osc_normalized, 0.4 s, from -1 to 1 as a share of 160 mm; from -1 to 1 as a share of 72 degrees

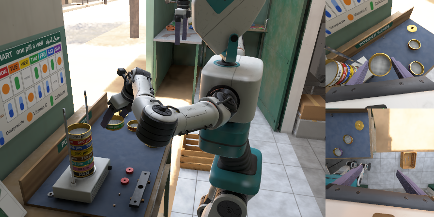R 373 -414 1279, 0 0 -100, 0 -100 0, 128. L 456 216 1074, 54 -20 -82, -35 -94 0, 82. Base. Camera -41 1078 1596, 29 -86 -43, -94 -33 3

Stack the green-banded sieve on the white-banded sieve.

[0.000, 0.000, 0.000, 0.000, 0.000, 0.000, -1.00, -0.049, 0.383, 0.369, 0.002, 0.003, 0.150, -0.12, 0.000, 0.000, 0.000]
